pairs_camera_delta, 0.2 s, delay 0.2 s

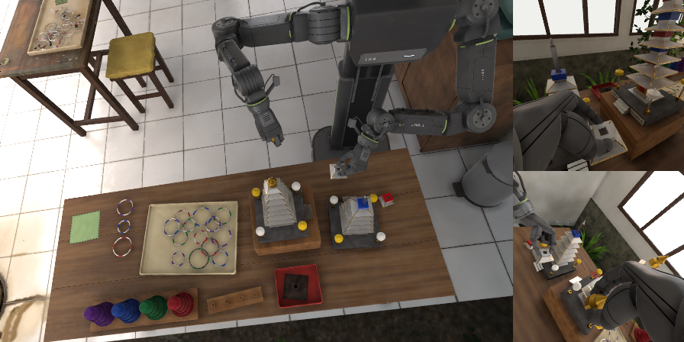R 57 -102 1036, 14 40 90, 44 79 -42, 18, tips 13 23 104, 19 53 105, 6 55 105, -9 36 47, -18 35 43. L 279 -7 1139, -53 35 77, -1 -91 41, 12, tips 13 -22 104, 12 -56 105, 6 -37 54, -8 -34 48, -18 -34 44. Base. Camera 2073, -14 -41 -90

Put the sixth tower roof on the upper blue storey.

R: position x=+0 y=+0 z=+0 grip=-15 thumb thumb_x=+1 thumb_y=+13 thumb_z=-3 index index_x=-1 index_y=-6 index_z=-2 middle middle_x=+0 middle_y=-6 middle_z=-2 ring ring_x=+0 ring_y=+0 ring_z=+0 little little_x=+1 little_y=+0 little_z=+0 | L: position x=+2 y=-7 z=-123 rotation rx=+0.0 ry=-0.4 rz=-0.4 grip=-12 thumb thumb_x=+1 thumb_y=-13 thumb_z=-4 index index_x=+2 index_y=+14 index_z=-4 middle middle_x=+0 middle_y=+0 middle_z=+0 ring ring_x=-1 ring_y=-1 ring_z=-1 little little_x=+0 little_y=-1 little_z=-1 | base forward=+0 left=+0 turn_left=+0.0
